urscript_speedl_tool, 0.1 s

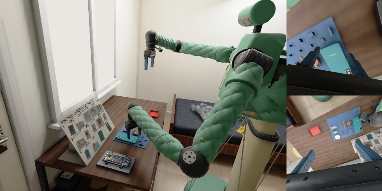R 57 216 1156, 0 100 0, -41 0 -91, 110. L -22 651 917, 8 100 3, -83 9 -54, 76. Camera 720, 2 36 93, 100 -6 0

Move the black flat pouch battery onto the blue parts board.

speedl(in_tool([0.000, 0.000, 0.000, 0.00, 0.00, 0.00]), a=5) # right
rq_move(0) # right
speedl(in_tool([0.093, 0.114, -0.004, -0.09, -0.06, 0.68]), a=5) # left
rq_move(79) # left
